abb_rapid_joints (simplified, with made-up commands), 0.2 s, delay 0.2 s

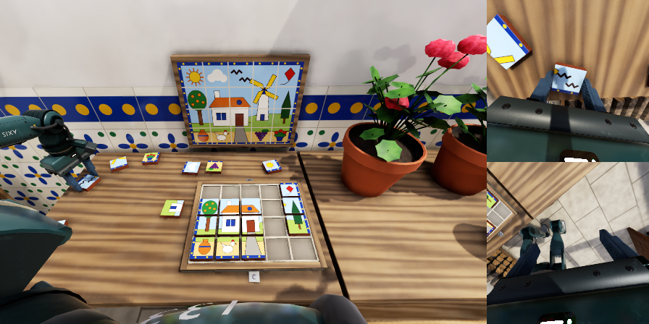R joints -9 118 33 128 -55 89 -132, 303 -286 1081, 0 0 -100, 0 -100 0, 110. L joints 71 86 -91 66 -83 71 -106, 344 662 819, 0 0 -100, -100 -10 0, 52. Torso joints 360. Base. Head 22 41. Camera 107 31 1296, 70 28 -66, 37 -93 0
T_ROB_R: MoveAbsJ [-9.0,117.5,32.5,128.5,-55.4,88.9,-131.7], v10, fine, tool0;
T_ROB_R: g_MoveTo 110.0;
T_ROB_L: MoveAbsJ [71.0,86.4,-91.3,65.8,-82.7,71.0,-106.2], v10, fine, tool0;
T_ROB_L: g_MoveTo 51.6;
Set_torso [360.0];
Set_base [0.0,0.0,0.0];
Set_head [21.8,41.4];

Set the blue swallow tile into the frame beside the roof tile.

T_ROB_R: MoveAbsJ [-8.9,117.5,32.5,128.5,-55.4,88.9,-131.7], v10, fine, tool0;
T_ROB_L: MoveAbsJ [71.7,86.9,-90.6,66.6,-83.4,72.1,-105.7], v20, fine, tool0;
T_ROB_L: g_MoveTo 43.2;
Set_base [0.1,0.3,0.0];
